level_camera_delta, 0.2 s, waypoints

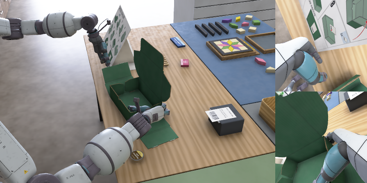R 13 890 1132, -32 38 87, 94 20 26, 119, tips 21 -24 146, 30 140 147, 6 140 148. L -200 849 1491, 38 66 -65, 17 -74 -65, 20, tips 21 -30 153, 23 -86 155, 9 -54 93. Base. Camera 941, -2 58 82, 100 4 0

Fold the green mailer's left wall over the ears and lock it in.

R497509501504500499500t492502500i499498501 L510520483499498499501t500500500i500500500m500500500 B500500500
